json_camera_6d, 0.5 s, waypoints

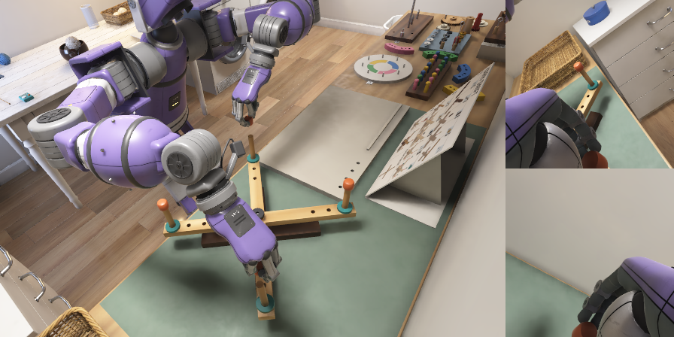R 10 163 547, 9 72 69, 67 46 -58, 17, tips 15 31 124, 23 62 125, 6 64 125, -10 42 56. L -12 -138 856, 10 70 71, 60 -61 52, 18, tips 15 -31 124, 24 -64 125, 6 -64 125, -10 -43 56. Base. Camera 736, -10 -71 -70
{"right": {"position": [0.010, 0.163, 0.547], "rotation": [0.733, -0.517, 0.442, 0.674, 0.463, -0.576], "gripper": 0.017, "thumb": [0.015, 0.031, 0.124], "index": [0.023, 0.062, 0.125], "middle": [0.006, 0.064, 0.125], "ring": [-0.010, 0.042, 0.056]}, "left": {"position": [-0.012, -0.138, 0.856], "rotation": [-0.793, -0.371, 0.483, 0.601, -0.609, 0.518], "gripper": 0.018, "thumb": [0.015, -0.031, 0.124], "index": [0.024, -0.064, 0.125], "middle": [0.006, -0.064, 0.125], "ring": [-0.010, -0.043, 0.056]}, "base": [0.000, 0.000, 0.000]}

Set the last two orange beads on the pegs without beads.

{"right": {"position": [0.009, 0.171, 0.540], "rotation": [0.736, -0.518, 0.436, 0.669, 0.459, -0.584], "gripper": 0.002, "thumb": [0.016, 0.043, 0.120], "index": [0.022, 0.057, 0.124], "middle": [0.006, 0.058, 0.122], "ring": [-0.010, 0.043, 0.056]}, "left": {"position": [-0.011, -0.137, 0.860], "rotation": [-0.793, -0.366, 0.487, 0.601, -0.605, 0.522], "gripper": 0.002, "thumb": [0.015, -0.040, 0.122], "index": [0.023, -0.060, 0.124], "middle": [0.006, -0.059, 0.123], "ring": [-0.010, -0.043, 0.056]}, "base": [0.000, 0.000, 0.000]}
